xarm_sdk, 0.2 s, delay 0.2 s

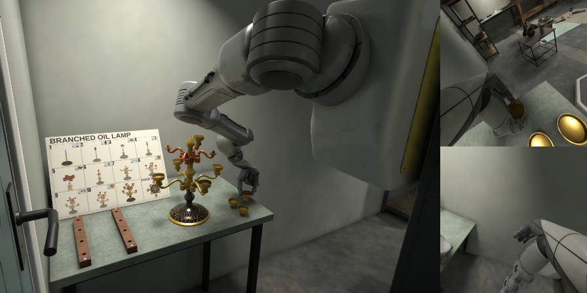R 564 -321 468, 2 8 -100, 99 -13 1, 104, tips 9 -10 133, 25 112 135, 7 113 135, -11 113 131. L 609 -59 48, -15 12 -98, -3 99 12, 23, tips 14 -21 134, 16 -75 136, 7 -47 70, -11 -45 62. Base. Camera -258 509 543, 86 -43 -28, -43 -90 5
right.set_servo_cartesian([564.3, -321.3, 467.9, 179.2, -4.5, 82.3])
right.set_gripper_position(850)
right.move_thumb(8.8, -10.0, 133.1)
right.move_index(24.9, 112.3, 134.9)
right.move_middle(6.5, 112.7, 135.3)
right.move_ring(-11.4, 113.1, 131.3)
left.set_servo_cartesian([609.0, -59.4, 47.8, 172.8, -8.6, -177.5])
left.set_gripper_position(193)
left.move_thumb(13.8, -21.3, 133.8)
left.move_index(16.1, -75.0, 135.7)
left.move_middle(7.0, -47.0, 70.3)
left.move_ring(-10.7, -44.7, 62.0)
base.move(0.0, 0.0, 0.0)

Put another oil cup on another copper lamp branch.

right.set_servo_cartesian([564.0, -321.2, 468.0, 179.2, -4.4, 82.3])
right.move_thumb(8.8, -9.9, 133.1)
right.move_index(24.9, 112.2, 134.9)
right.move_ring(-11.4, 113.0, 131.4)
left.set_servo_cartesian([612.8, -51.8, 87.6, 172.7, -8.6, -177.4])
left.set_gripper_position(71)
left.move_thumb(14.7, -32.8, 132.1)
left.move_index(17.5, -63.1, 133.2)
left.move_middle(7.0, -48.0, 68.2)
left.move_ring(-10.7, -47.1, 60.2)
